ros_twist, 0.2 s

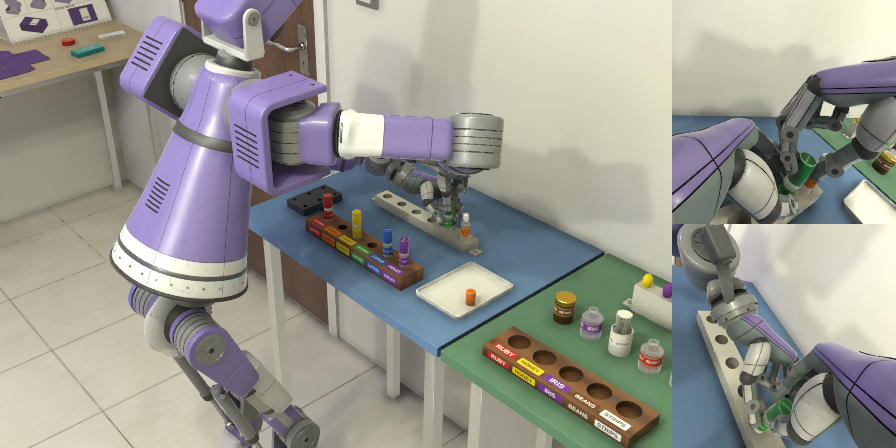R 498 -143 909, -1 0 -100, 84 55 -1, 11, tips 15 35 124, 24 61 125, 6 61 125, -11 43 56. L 503 -137 869, -33 -78 -53, -92 38 0, 14, tips 15 -30 124, 23 -59 126, 7 -60 126, -10 -44 55. Base. Camera -742 -1316 1868, 53 68 -51, 78 -63 -3

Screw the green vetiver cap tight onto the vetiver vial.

right_twist: {linear: {x: 0.003, y: 0.001, z: -0.001}, angular: {x: 0.00, y: -0.03, z: -1.73}}
right_gripper: {position: 0.000}
right_thumb: {thumb_x: 0.000, thumb_y: 0.000, thumb_z: 0.000}
right_index: {index_x: 0.000, index_y: 0.000, index_z: 0.000}
right_middle: {middle_x: 0.000, middle_y: 0.000, middle_z: 0.000}
right_ring: {ring_x: 0.000, ring_y: 0.000, ring_z: 0.000}
left_twist: {linear: {x: 0.000, y: 0.000, z: 0.000}, angular: {x: 0.00, y: 0.00, z: 0.00}}
left_gripper: {position: 0.000}
left_thumb: {thumb_x: 0.000, thumb_y: 0.000, thumb_z: 0.000}
left_index: {index_x: 0.000, index_y: 0.000, index_z: 0.000}
left_middle: {middle_x: 0.000, middle_y: 0.000, middle_z: 0.000}
left_ring: {ring_x: 0.000, ring_y: 0.000, ring_z: 0.000}
cmd_vel: {linear: {x: 0.000, y: 0.000}, angular: {z: 0.00}}
